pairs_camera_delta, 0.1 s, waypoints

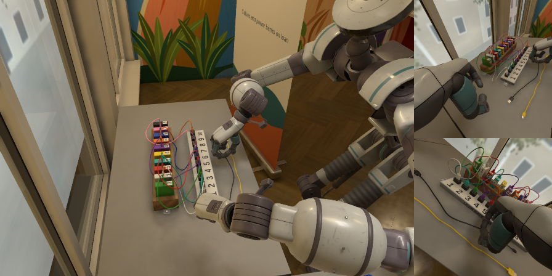R 69 73 1287, -1 79 61, -96 17 -24, 0, tips 25 49 134, 30 65 136, 9 54 86. L 31 228 903, 13 52 84, 89 31 -33, 9, tips 24 -37 133, 26 -79 136, 9 -54 93. Base. Camera 880, 0 -79 -61

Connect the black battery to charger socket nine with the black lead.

R: position x=-10 y=-5 z=-99 rotation rx=+0.2 ry=-6.9 rz=-5.4 thumb thumb_x=+0 thumb_y=+11 thumb_z=-6 index index_x=+0 index_y=-9 index_z=-5 middle middle_x=+0 middle_y=+0 middle_z=-6 | L: position x=+0 y=+1 z=+0 grip=-1 thumb thumb_x=+0 thumb_y=+0 thumb_z=+0 index index_x=+0 index_y=+0 index_z=+0 middle middle_x=+0 middle_y=+0 middle_z=+0 | base forward=+0 left=+0 turn_left=+0.0
